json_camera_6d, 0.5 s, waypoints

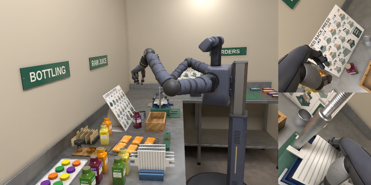R 190 89 1904, 11 96 24, -98 6 21, 96, tips 15 -18 120, 21 111 120, 4 102 126, -12 108 121, -28 107 100. L 4 -67 1485, 4 98 21, 75 11 -65, 20, tips 15 -29 124, 24 -64 125, 6 -65 125, -10 -40 66, -22 -39 60. Base. Camera 1414, -5 -98 -21
{"right": {"position": [0.190, 0.089, 1.904], "rotation": [-0.185, 0.256, -0.949, -0.976, 0.062, 0.207], "gripper": 0.096, "thumb": [0.015, -0.018, 0.120], "index": [0.021, 0.111, 0.120], "middle": [0.004, 0.102, 0.126], "ring": [-0.012, 0.108, 0.121], "little": [-0.028, 0.107, 0.100]}, "left": {"position": [0.004, -0.067, 1.485], "rotation": [0.661, -0.187, 0.727, 0.750, 0.110, -0.653], "gripper": 0.020, "thumb": [0.015, -0.029, 0.124], "index": [0.024, -0.064, 0.125], "middle": [0.006, -0.065, 0.125], "ring": [-0.010, -0.040, 0.066], "little": [-0.022, -0.039, 0.060]}, "base": [0.000, 0.000, 0.000]}

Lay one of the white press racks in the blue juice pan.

{"right": {"position": [0.189, 0.074, 1.900], "rotation": [-0.184, 0.251, -0.950, -0.975, 0.078, 0.210], "gripper": 0.095, "thumb": [0.012, -0.009, 0.122], "index": [0.022, 0.105, 0.123], "middle": [0.005, 0.095, 0.126], "ring": [-0.012, 0.102, 0.123], "little": [-0.028, 0.107, 0.100]}, "left": {"position": [0.003, -0.068, 1.486], "rotation": [0.661, -0.187, 0.727, 0.749, 0.110, -0.653], "gripper": 0.020, "thumb": [0.016, -0.029, 0.125], "index": [0.024, -0.065, 0.125], "middle": [0.006, -0.065, 0.125], "ring": [-0.010, -0.040, 0.066], "little": [-0.021, -0.039, 0.059]}, "base": [0.000, 0.000, 0.000]}
